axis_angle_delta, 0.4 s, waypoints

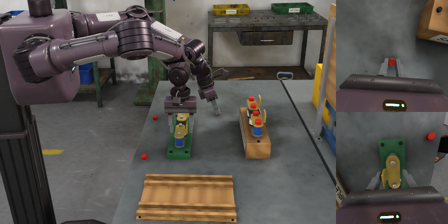R 496 -69 70, 0 0 -100, -99 16 0, 58. L 674 179 22, 34 -2 -94, -5 -100 0, 20. Base. Camera 387 -1262 684, 5 91 -41, 100 -7 -4

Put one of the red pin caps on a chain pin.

right position: 0.5 -2.8 5.9; rotation: 0.21 -0.93 0.29 0.3; gripper: 9.8
left position: -1.7 -2.3 5.3; rotation: 0.74 -0.54 0.40 0.1; gripper: 0.1
base: 0.0 0.1 0.0
